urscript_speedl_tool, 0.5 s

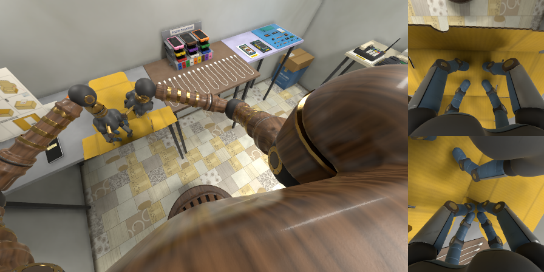R -388 612 521, -54 79 30, -13 -43 89, 12, tips 0 -16 179, 16 0 179, 0 16 179, -16 0 179. L -453 656 380, 0 100 0, -26 0 -97, 49, tips 0 34 179, 35 -1 179, 0 -35 179, -35 0 179. Base. Head -26 61. Camera 1497, 0 87 49, 100 0 0

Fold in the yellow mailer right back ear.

speedl(in_tool([-0.013, -0.017, -0.122, -0.02, 0.01, -0.01]), a=5) # right
rq_move(239) # right
set_thumb([0.000, 0.000, 0.000]) # right
set_index([0.000, 0.000, 0.000]) # right
set_middle([0.000, 0.000, 0.000]) # right
set_ring([0.000, 0.000, 0.000]) # right
speedl(in_tool([0.000, 0.000, 0.000, 0.00, 0.00, 0.00]), a=5) # left
rq_move(185) # left
set_thumb([0.000, 0.000, 0.000]) # left
set_index([0.000, 0.000, 0.000]) # left
set_middle([0.000, 0.000, 0.000]) # left
set_ring([0.000, 0.000, 0.000]) # left
set_base([0.000, 0.000, 0.000])
set_head([0.00, 0.00])
